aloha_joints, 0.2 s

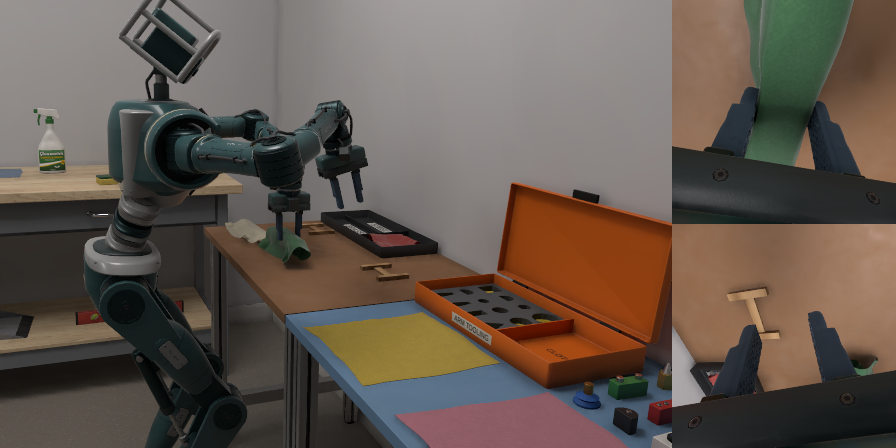R joints 93 71 -76 121 88 -94 -39, 419 -298 222, 26 0 -97, -97 1 -26, 41. L joints 93 17 -105 107 88 -76 0, 373 9 65, 1 0 -100, 100 0 1, 42. Torso joints 363. Base. Camera -225 -1730 526, 38 90 -23, 92 -39 3
[1.616, 0.291, -1.828, 1.869, 1.531, -1.328, 0.007, 0.38, 1.627, 1.235, -1.335, 2.119, 1.535, -1.638, -0.688, 0.37, 0.363, 0.000, 0.000, 0.000]

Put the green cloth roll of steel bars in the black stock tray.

[1.637, 0.308, -1.807, 1.869, 1.558, -1.350, -0.016, 0.29, 1.627, 1.236, -1.335, 2.121, 1.535, -1.638, -0.687, 0.37, 0.363, 0.000, 0.000, 0.000]
